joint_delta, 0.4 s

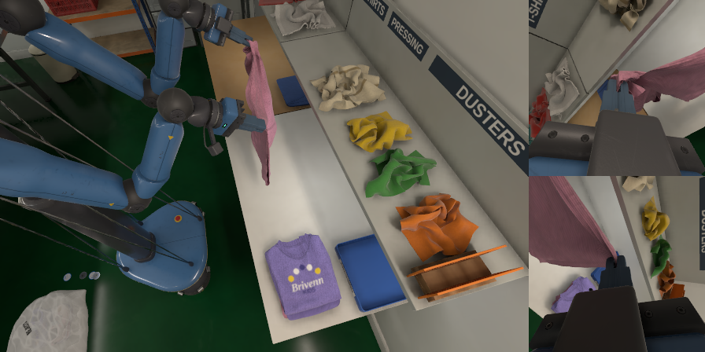R joints -15 20 126 -9 -91 -72, 618 -109 486, 83 5 -56, 56 -16 81, 3. L joints -5 31 125 -5 -103 -56, 640 185 546, 80 2 -60, -50 -53 -69, 4. Torso joints 831. Base. Camera 547 -572 1002, 8 51 -86, 98 -21 -3

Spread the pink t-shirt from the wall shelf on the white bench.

R495560489474448425497 L511487518513507343496 B500500500
